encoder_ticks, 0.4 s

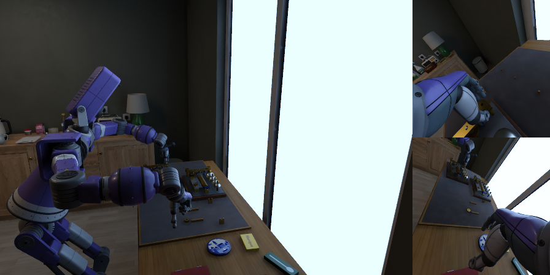R joints 116 82 -88 83 122 -71 -62, 471 -430 206, 0 0 -100, 54 84 0, 47, tips 15 4 124, 15 89 126, 7 43 74, -10 40 66. L joints 107 64 -97 92 48 -87 114, 526 460 99, 4 3 -100, -19 -98 -4, 30, tips 15 -24 124, 24 -69 125, 6 -69 126, -10 -41 66. Torso joints 418. Base. Camera 341 -1270 748, 26 93 -27, 96 -27 0
3363,2985,1044,2989,3433,1242,1337,47,15,4,124,15,89,126,7,43,74,-10,40,66,3270,2777,943,3090,2589,1057,3350,30,15,-24,124,24,-69,125,6,-69,126,-10,-41,66,418,0,0,2048

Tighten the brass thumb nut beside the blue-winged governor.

3364,2986,1046,2991,3433,1241,1338,47,15,5,124,15,90,126,7,43,74,-10,40,66,3274,2617,966,2815,2768,863,3648,20,15,-28,125,24,-65,126,6,-62,126,-11,-41,65,417,0,0,2048
